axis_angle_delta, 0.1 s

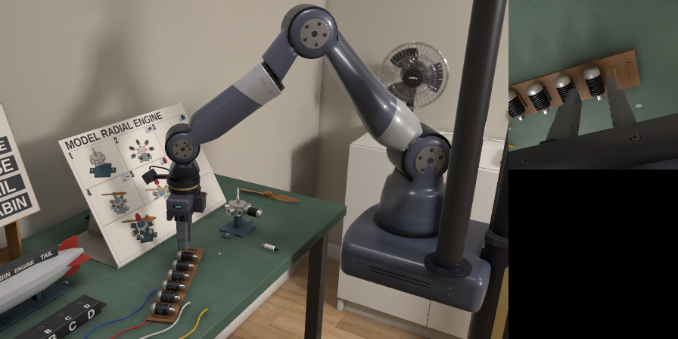R 460 322 56, 0 0 -100, 41 -91 0, 31. Base. Camera -212 1162 625, 48 -80 -35, -86 -52 2

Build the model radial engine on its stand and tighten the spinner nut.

position: 0.0 0.0 0.0; rotation: 0.39 -0.23 0.89 0.2
base: 0.0 0.0 0.0
